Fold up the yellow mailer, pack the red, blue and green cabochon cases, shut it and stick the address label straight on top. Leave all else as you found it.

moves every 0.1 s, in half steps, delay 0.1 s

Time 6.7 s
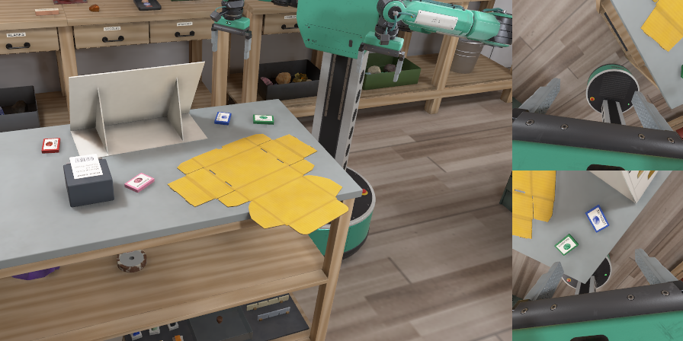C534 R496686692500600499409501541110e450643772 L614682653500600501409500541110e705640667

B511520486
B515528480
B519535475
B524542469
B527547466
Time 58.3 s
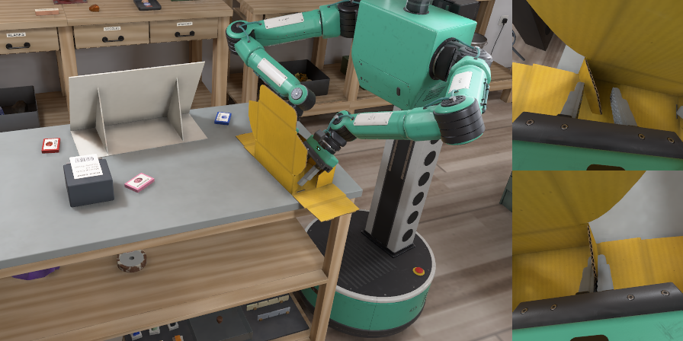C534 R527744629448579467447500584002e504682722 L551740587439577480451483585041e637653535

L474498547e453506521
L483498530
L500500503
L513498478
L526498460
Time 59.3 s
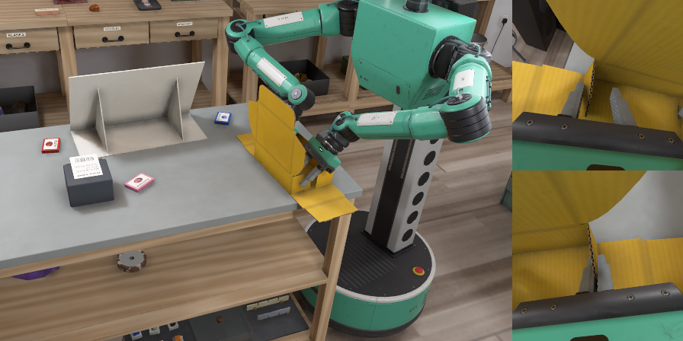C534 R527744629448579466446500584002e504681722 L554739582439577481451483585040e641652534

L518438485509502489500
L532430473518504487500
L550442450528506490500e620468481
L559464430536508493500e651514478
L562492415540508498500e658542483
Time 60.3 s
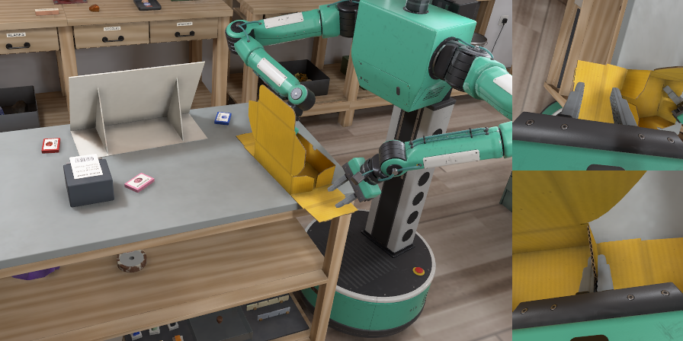C534 R527744629448578466446500584002e504681722 L577733550446580527458446573040e692652529

L513512481
hold
L500498503500500500500
hold
hold
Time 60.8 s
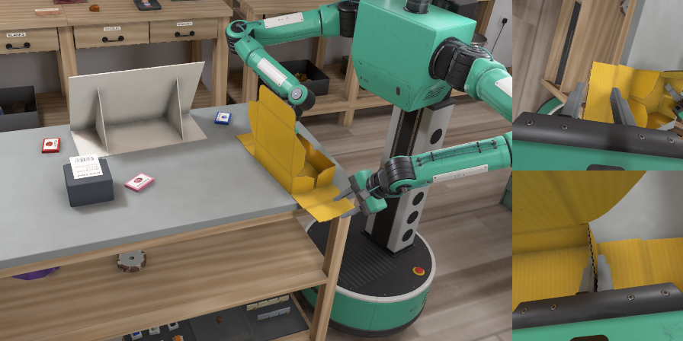C534 R527744629448578466446500584002e504681722 L580735546446578532459443571040e695657530

hold
hold
L501496504
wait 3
R498500504492500499500 L499510506501500502460
R498498504486500496500 L496522508504500502500
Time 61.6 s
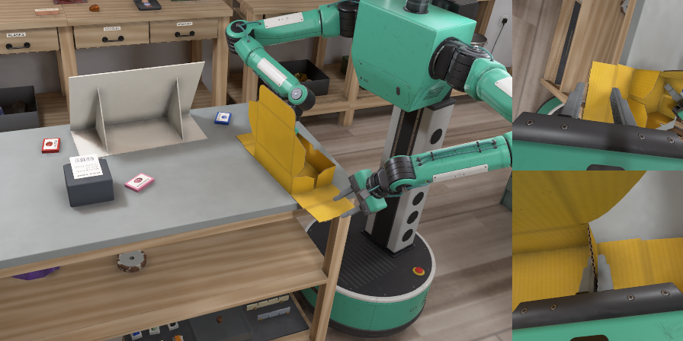C534 R527744629449578465446502584002e504682723 L580736547446578532459442571034e695657530

R498498504481500493500 L493526516504500502500
R498498504477500491500 L488526523503500503500
R498498504481500493500 L486520530e472504495
R498498504486502496500 L484512531e469498494
L483504533e469496497
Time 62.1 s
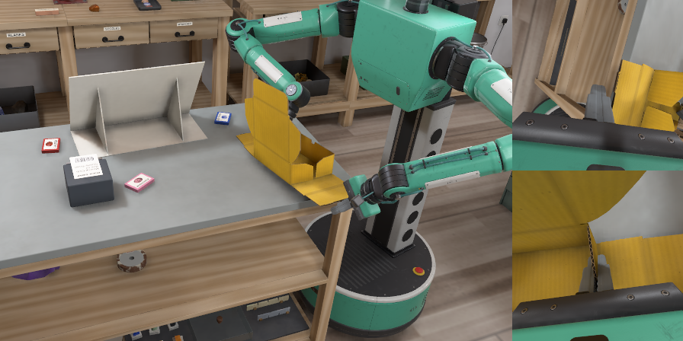C534 R527743630454576455447517583002e504683731 L577742551444576534460440570000e692659529

R500500500 L484500531e473494496
R502498499503500503500 L486492530e475494498
R502498499508500506500 L489490527e477492498
R502498499512500511500 L488484526e480490498
R502498499513500513500 L486478527e480486498
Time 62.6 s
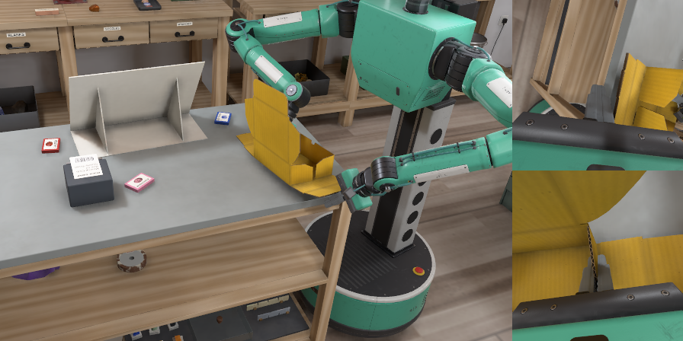C534 R527743630452577458447512584002e504683728 L572741559444576534460440570000e685656528

R500500500513500510500 L486474533e476484499
R500500500513500510500 L481464537
R501504502511500509500 L478454542497500497500e473482499
R501508502 L476446546492500496500e466472500
L474446550481496495500e450460503
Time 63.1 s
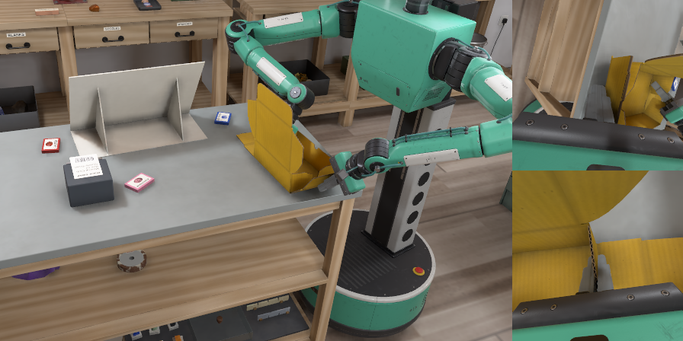C534 R527743629449579466447502585002e504682723 L568733567445577533460441570000e681652528

R500506503501500507500 L474450553468492496500e439464504
L470460554462490498500e423470507
L466470552459490501500
L464484551459492501500
L468496545462494501500
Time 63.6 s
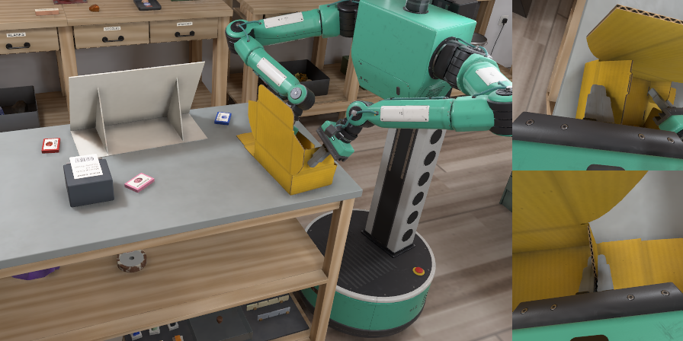C534 R527744629449579466446501584002e504681722 L559722581446584503453467582000e663643529

L474504537470496502500
L481508527477496504500
L490508513487498503500
L498504507
hold
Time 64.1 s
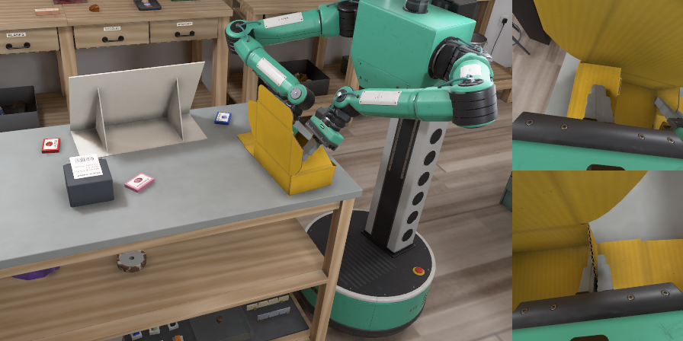C534 R527744629448579467447500584002e504681722 L554723587445582483451485586000e643642534

hold
L498506494494504499540
L497510487487506500540
L498514486484504500540
L501514489483502501535e478502511
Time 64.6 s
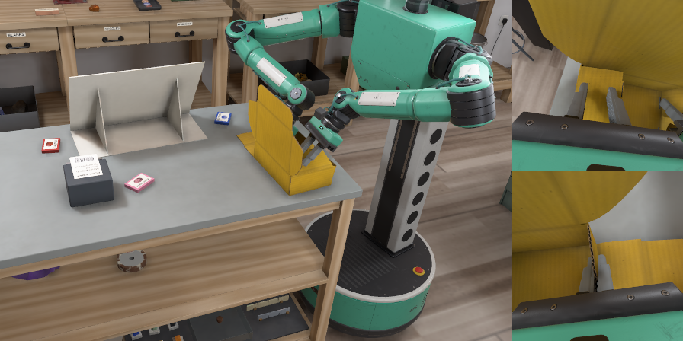C534 R527744629448579467446500584002e504681722 L553724586444580479453490588040e642642534

L502516493483500501500
L503518495484498500500
L505530496490498501500
L503540497
L505544493
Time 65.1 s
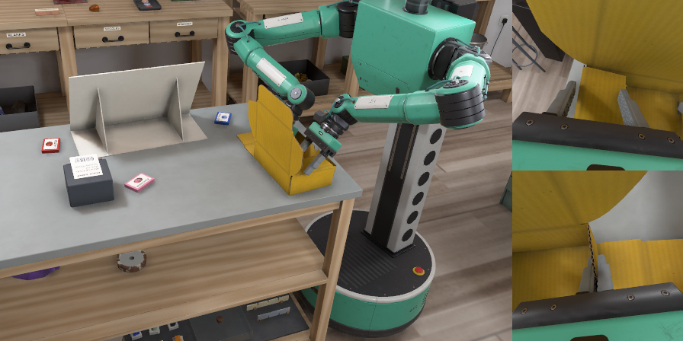C534 R527744629448579467446501584002e504682722 L553730585443576470453500588065e636645536

L506542492e494526499
L508538488e499520498
L508532488e502520499
L508524488e505512496
L508520488e503508497
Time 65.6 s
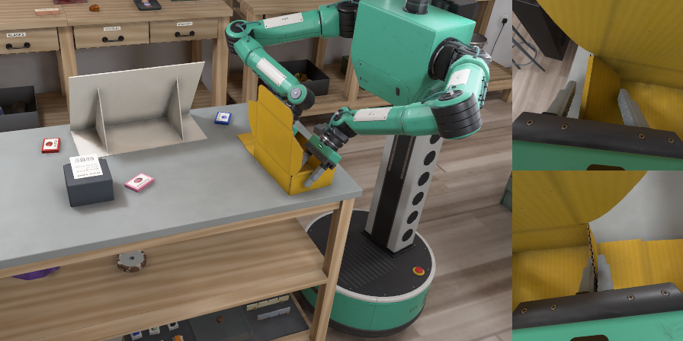C534 R527744629448579466446501584002e504682722 L554739583442576470453500588065e636651536

Le503506497
hold
hold
hold
hold
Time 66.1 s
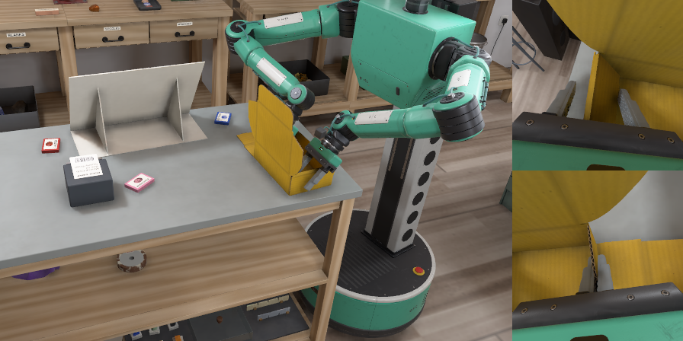C534 R527744629448579466446501584002e504681722 L555740582442576470453499588065e637652535

hold
hold
L503504497499500498460
L503504497499500498460
L503502495497500497460
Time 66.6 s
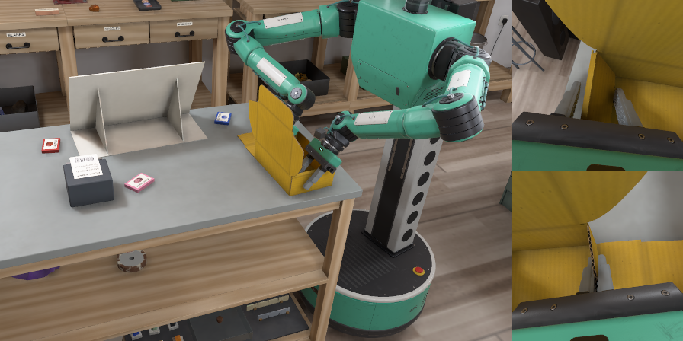C534 R528744629449579466445501584002e504682721 L555741581442576470453499589035e637652535

L503500497499500498490
L501500502497498497490
L501502502497498497490
L501502502497498497490
L501502502497498497490
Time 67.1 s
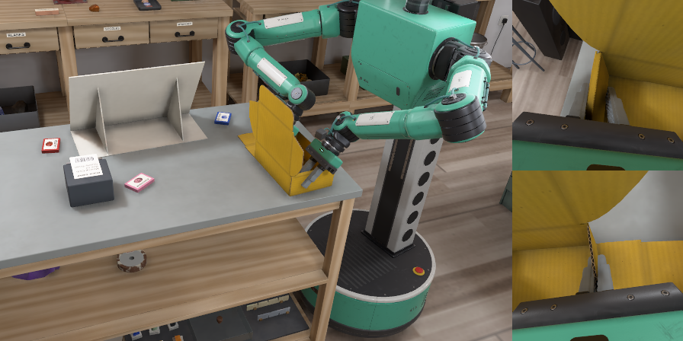C534 R528744629448579466446501584002e504682722 L555741581442576471454499589026e638652535

L500502503497498497490
L501502504499500498490
L499502506499500498490
L499502506497498497490
L499502506499498498490
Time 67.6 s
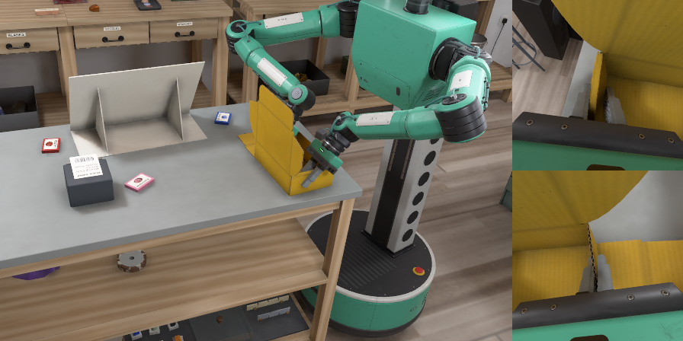C534 R528744629448579466446501584002e504682722 L555741580442576471454499589020e638652535

L499502506499498498490
L499502506499498498491
L499502506499500498491
L498502507499500498491
L498502507499500498492
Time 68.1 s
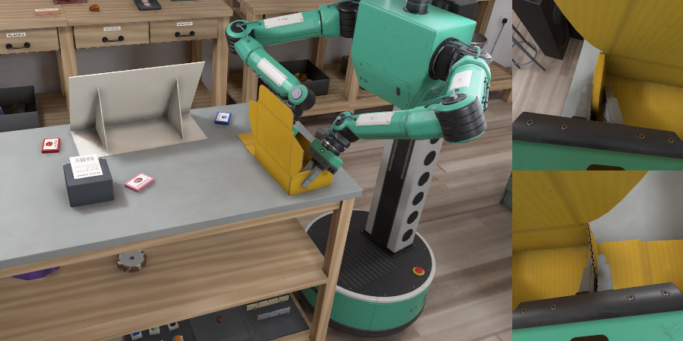C534 R527744629448579467446500584002e504682722 L556741580443576470454499589016e638652535

L498502507499498498492
L498502507499498498493
L496502508499500498494
L496502508500500500495
L496502508500500500495
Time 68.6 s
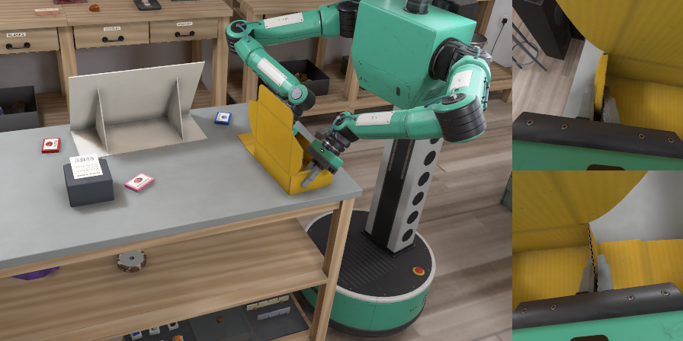C534 R527744630447578467447500585002e504682722 L556741580443576470453500588009e638652535

hold
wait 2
L496506508502500499509
L496510508
L496516508
L496522508500500500509
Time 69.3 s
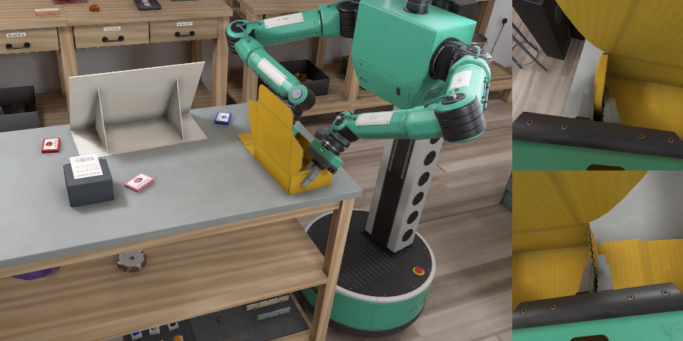C534 R527744630447578467447500585002e504682722 L556741580443576469453501588010e638652535

L496528508
L498528507503500500509
L498530507e488520505
L497530505
L497530505
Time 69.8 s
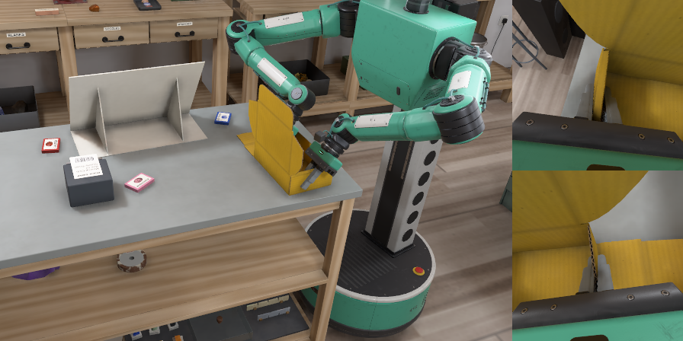C534 R527744630447578467447500585002e504682722 L556743580444577470453501588013e637654535

L497530505
L495530504
L495528504499500506509
hold
hold
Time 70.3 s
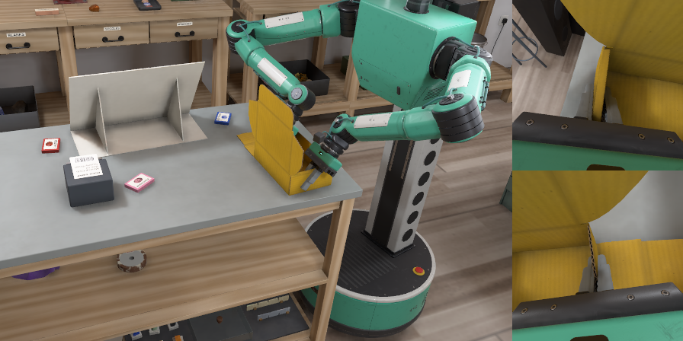C534 R527744630447578467447500585002e504682722 L556744581445578471453500588014e637653535

hold
hold
L495530504
L495534504
hold
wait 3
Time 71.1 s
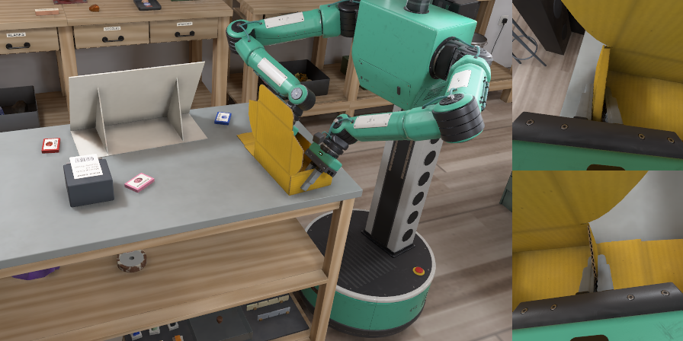C534 R527744630447578467447500585002e504682722 L556744581446579471453500588014e637653535

hold
hold
L494536502
L494540502
hold
L494540502
L494540502495500509500
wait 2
L494528499495500509490
L496518498
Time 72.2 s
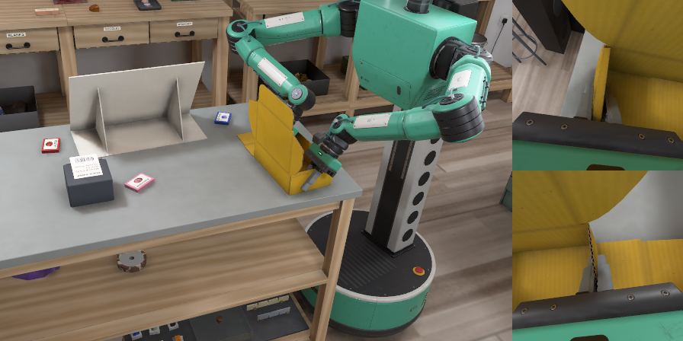C534 R527744630447578467447500585002e504682722 L556744581446580472453500588014e636653535

L496506498e500516500
L496496498495502509494e500506500
L496494498493502511495
L494492499
hold
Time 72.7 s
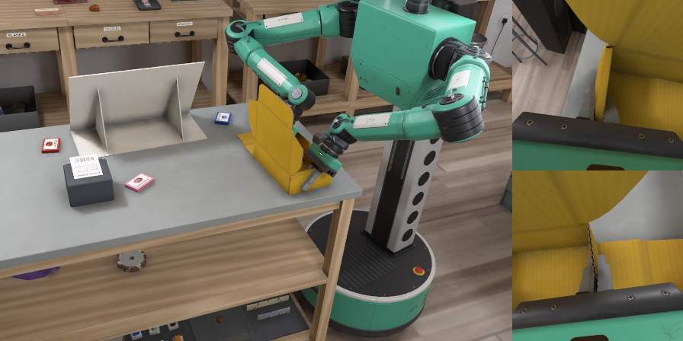C534 R527743629447578466447500585002e504681722 L556744580446579471453500588009e637653535

L497496503496502508500
hold
hold
L497498500496502508508
L499502498
L499508498496500508508
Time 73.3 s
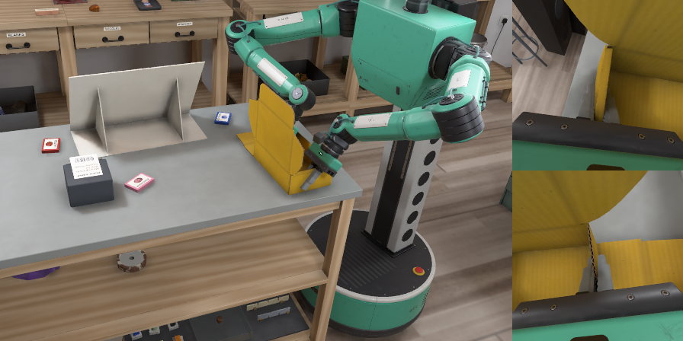C534 R527743629446577466447500585002e504681722 L556743580446579471453500588010e637653535

L500516500
L502520499
L502524499
L502526499
L502528499
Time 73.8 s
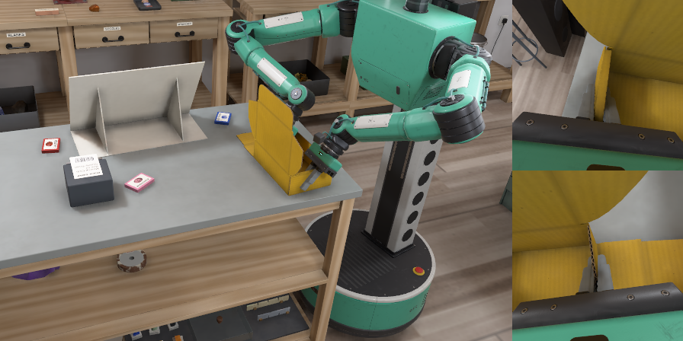C534 R527744629447578466447500585002e504681722 L556744580445578470453500588010e637654535

hold
hold
hold
hold
L502526499
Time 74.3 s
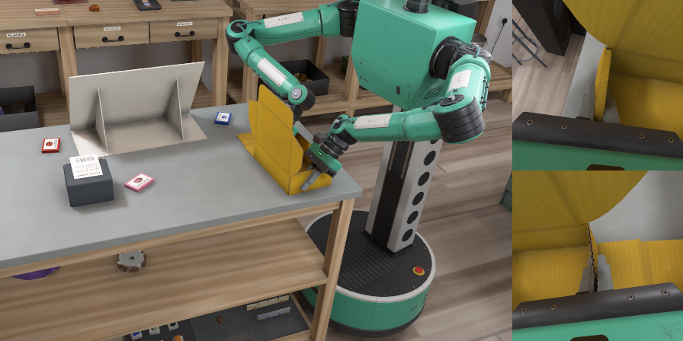C534 R527744630447578466446500584002e504681722 L556744580445578471453500588010e637654535

hold
R502504499501500502538 L502526499498500507490
R503500500 L502520499
R501496502500500500500 L502510499
R508484501488506492500 L502508499e498512501
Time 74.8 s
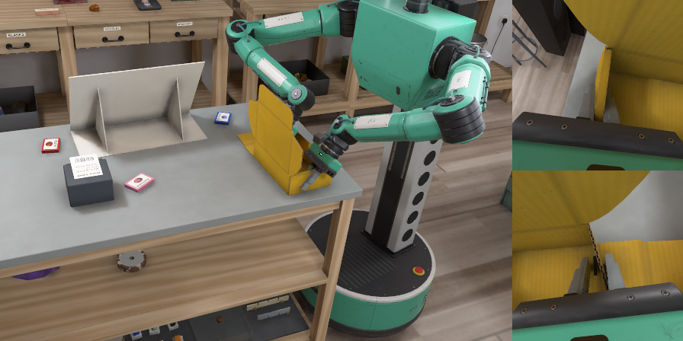C534 R527744630448579467446500584040e504681722 L556744580445578471453500588009e638654535

R520472502475514482500 L502506499497500505500
R516472497474514485500
R501480486485508497500
R504490471
R515494456500500503500
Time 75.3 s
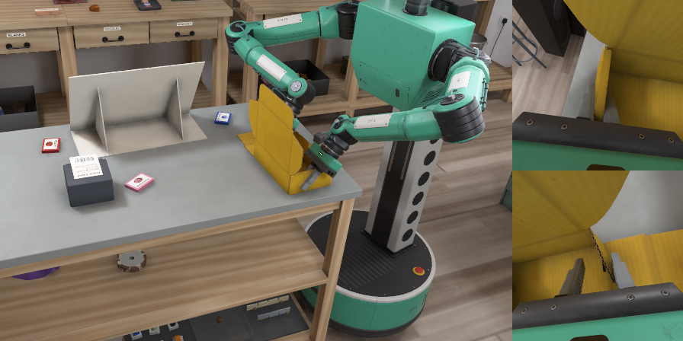C534 R529739628451577459454518587040e504684726 L556744580445578471453500588009e638653535

R524496448
R528498446
R526498453
R520498465
R507500489
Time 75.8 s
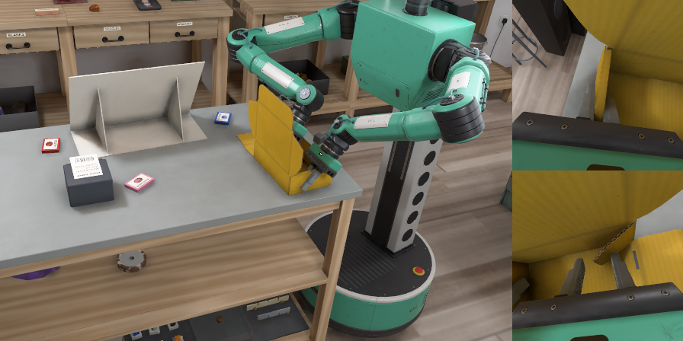C534 R535738614451577459454517587040e506686709 L556744580445578471453500588009e637653535

R493500516
R482500538
R477500550
R475498555
R477496550
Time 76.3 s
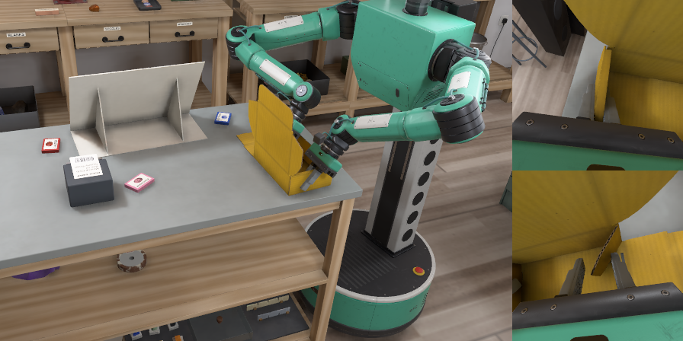C534 R531738623451577459454517587040e504684720 L556744580445578471453500588009e637653535

R485484536502500499500
R495468522503500495500
R500446521503498487500
R497430534502496480500e493446558
R485436560495494473500
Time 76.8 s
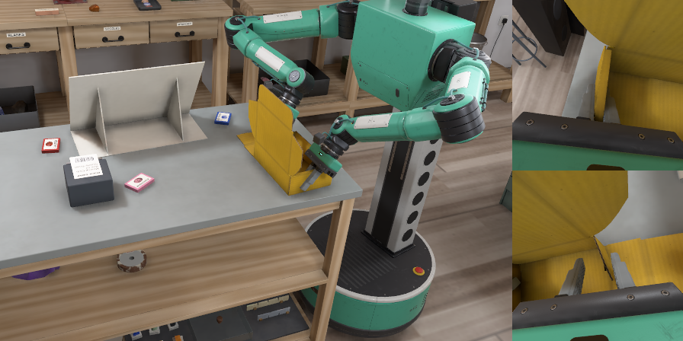C534 R529729630456580459454519587040e503679728 L556744580445578471453500588009e637653535

R474458584489494468500
R466490599483492464500
R460512601479492465500
R457536598480492470500
R455550595481492474500
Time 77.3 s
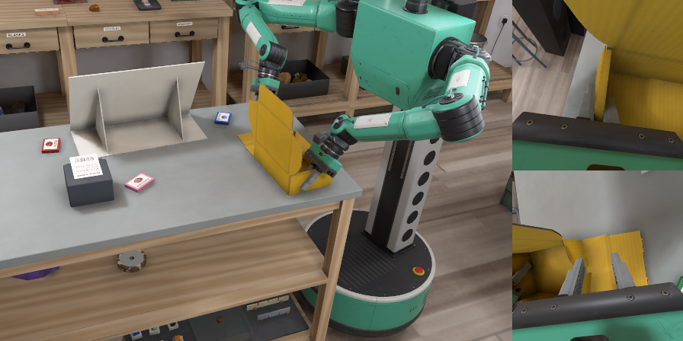C534 R520724654484583446457543579040e510670769 L556744580445578471454500589009e637653535

R462548576485494479500
R474536553490496485500
R488518529494498492500
hold
R503500500
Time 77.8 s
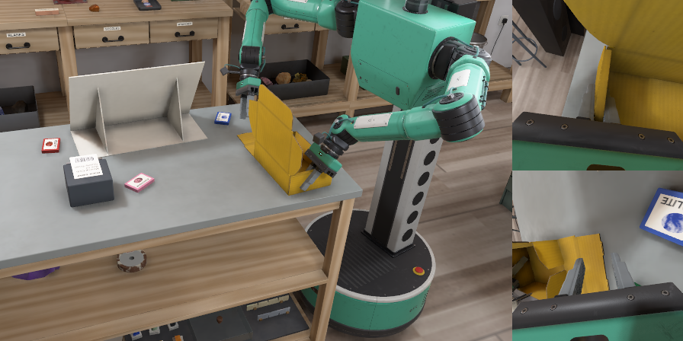C534 R512733669498578437462558572040e525668793 L556744580445578471454500589009e637653535

hold
hold
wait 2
R503498497
hold
hold
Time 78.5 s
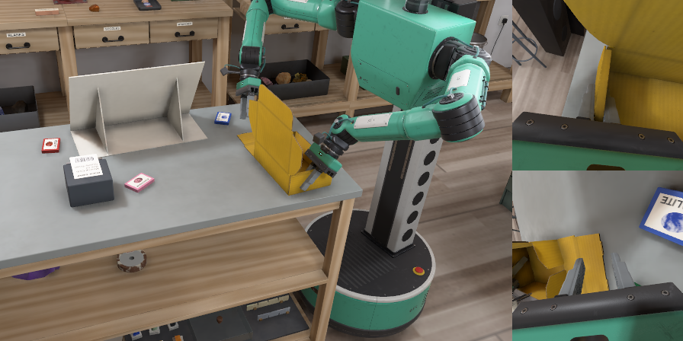C534 R512734668498578437462557572040e524668792 L556744580445578471454500589009e637652535

R503510497499500498460 L503502497503498510500
R505522493496500498500 L502498496512498514500
R510528487496500498500 L503498495517498514500
R513526478496500498500 L502500496520500515500
R515520474e481510474 L502502496516500513500
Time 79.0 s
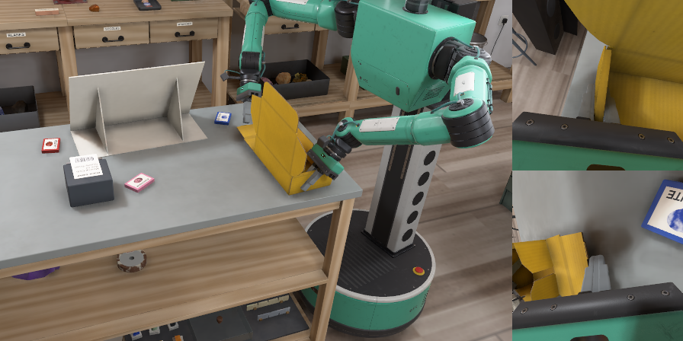C534 R513738666499576435462560571000e523670791 L556743579440577478453489588009e643655533

R517514470 L502502496511500509500
R517506467
R520500468 L502502499
R518494472 L500500500493500501500
R515488477 L500500500489500499500
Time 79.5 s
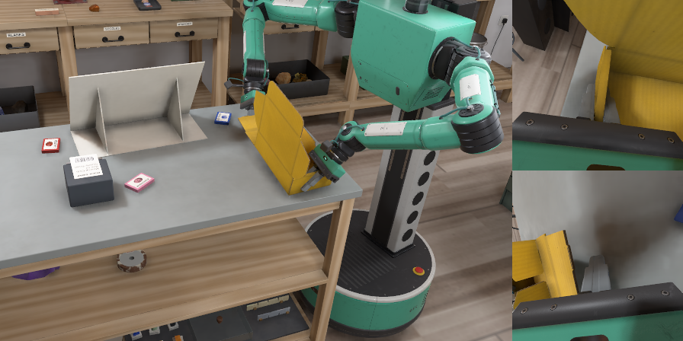C534 R518741658499576435463560571000e519673784 L556743579438576483454481587009e649657531

R514484476 L500502500485500497500
R515480472 L501502502483500496500
R517472467 L500502503482500494500e459488513
R522464464 L501502502483500496500
R522454461504500502500 L500504500487500497500
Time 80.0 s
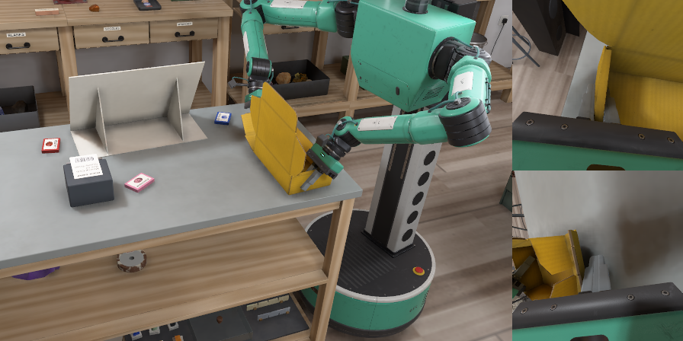C534 R521736651499576435463560571000e515675778 L556743580442577474453495588009e641654533

R525446455508500506500 L502508499490500498500
R530444449513504515500e462488420
R537442438516506523500 L501508502
R534452432519508531500
R525470437521510535500
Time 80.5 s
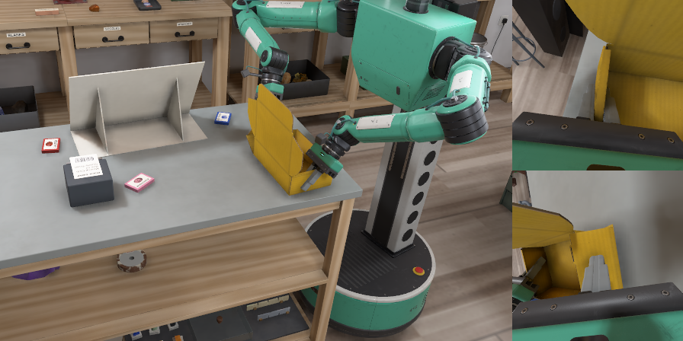C534 R528723639487582445458546578000e507672761 L556744580444578471453499588009e639653534

R524484441521508535500
R523494447520506533500
R518504459516504528500
R511508473512504524500
R505506488506502513500
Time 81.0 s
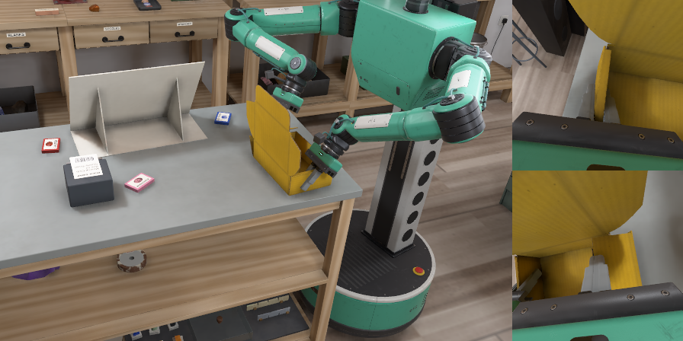C534 R533721626460583461454519587000e502671725 L556744580445578471453500588009e637653535

hold
hold
R500498500500500500500
hold
R500494503500500497500
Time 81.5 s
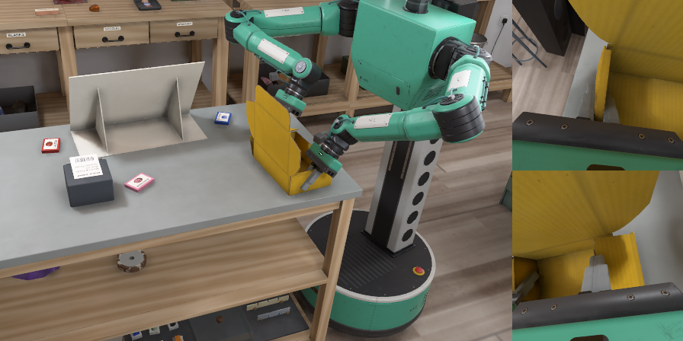C534 R533722625456582462454516587000e502671719 L556744580445578471453500588009e637653535

R497482513499500493500
R490470529495498488500
R482462547493496482500
R473466564491494476500
R465478579488492471500
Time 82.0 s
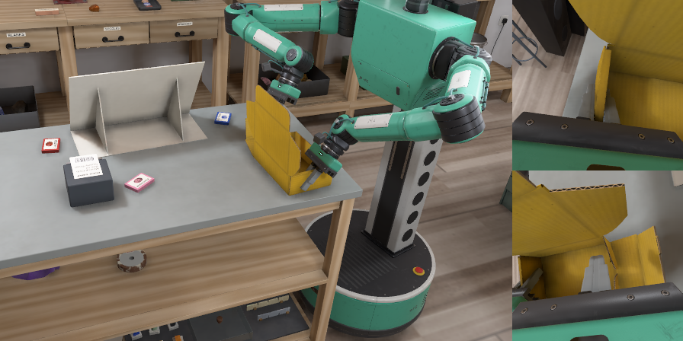C534 R529714634469585458454525585000e502667738 L556744580445578471453500588009e637653535

R463492586486492470500
R461502585484494472500
R465514576484494474500
R472532563481496477500
R479552546479498481500
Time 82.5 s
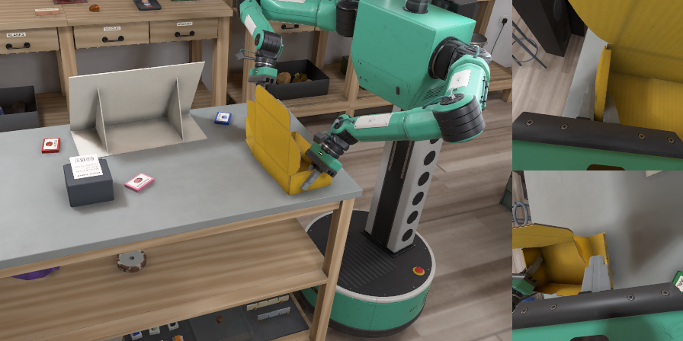C534 R520715653491583445458546578000e511667771 L556744580445578471454500589009e638653535

R486570533479498484500
R492568522480498488500e528512539
R496552514485500492500e515506521
R498528507492500496500
R500510503
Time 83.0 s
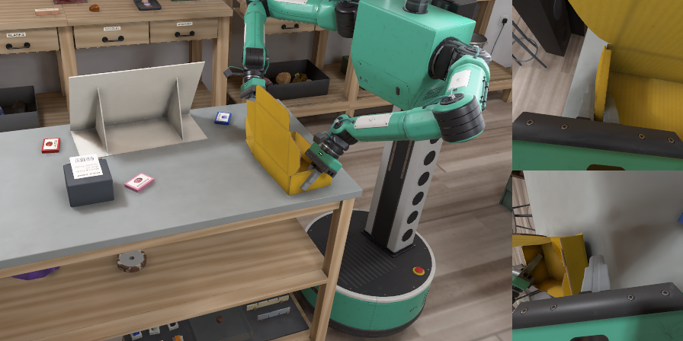C534 R517731660501573432464564568000e521670787 L556744580445578471454500589009e638653535

R503502500
hold
hold
R511522485497500497500
R519544473495500497500
R520546468496500498500
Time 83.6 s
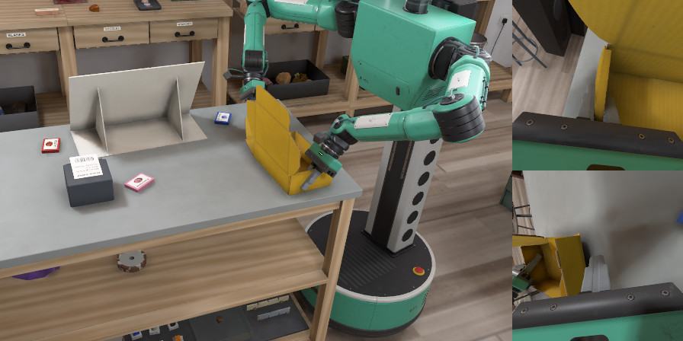C534 R517733659502572431464565567000e520671787 L556744580445578471454500589009e637653535

R518534469
R521520466499500498500
R522508464
R522498461
R520488462
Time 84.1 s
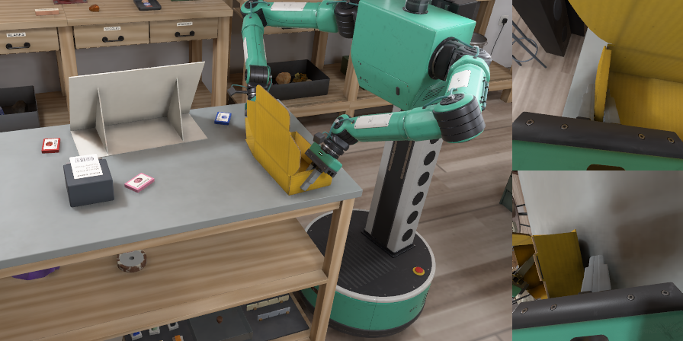C534 R522742650503571429465567566000e516679778 L556744580445578471454500589009e637653535

R519478466503502503500
R520472465507500505500
R523470459509500508500
R523474459511500509500e474500441
R523478462513502513500
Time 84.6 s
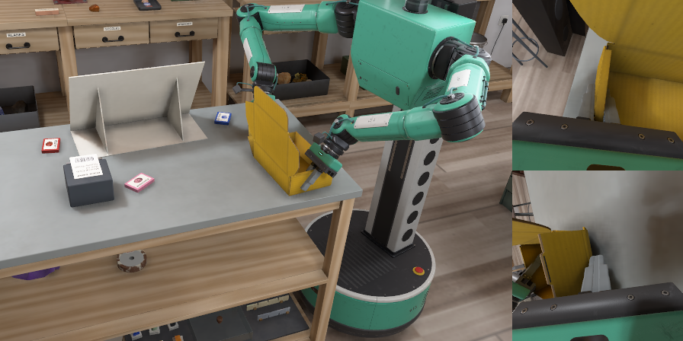C534 R526735642501574433464563569000e512680769 L556744580446579470453501588009e637653535

R520480465515504518500
R515474472515506521500
R511466475513506525500
R509462474513508528500
R511462473514508530500
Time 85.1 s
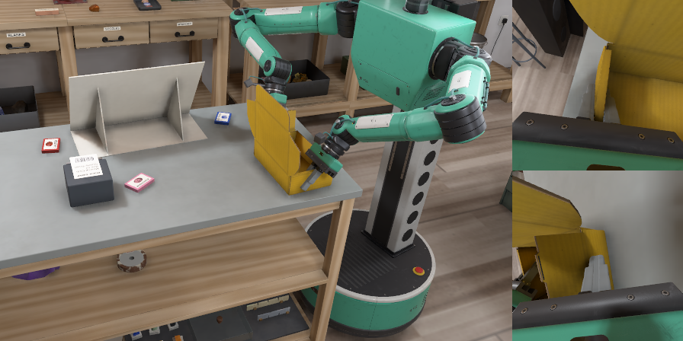C534 R530728634485583446458545579000e505679748 L556744580444578472454499589009e639653534

R514464467516506531500
R518472462517504530500
R519482461515502527500
R520490462510500521500
R520494471503496510500
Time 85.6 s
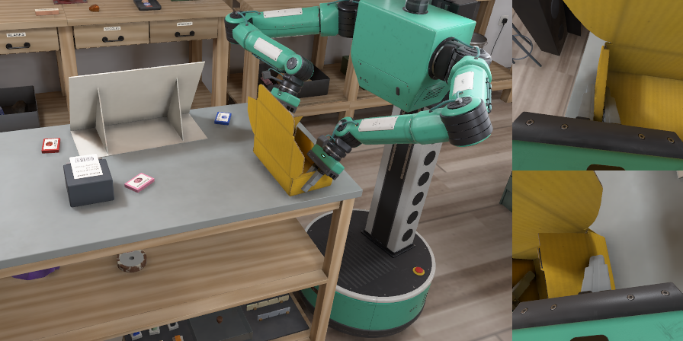C534 R531722628458583463456517588000e502674723 L557744578443578474453495588010e642654533

hold
hold
hold
R513496487492494494500
R509494495489494491500
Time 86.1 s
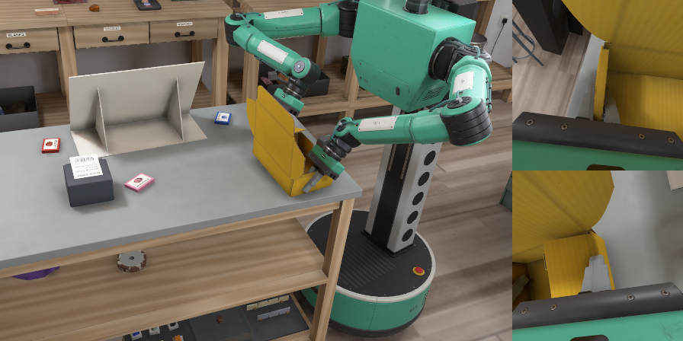C534 R531722627454582466455512589000e503674721 L557744578444578473452496588010e642654533

R507490502488494489500
R504488507488494489500
R502490506489496491500
R503492503
R503492500
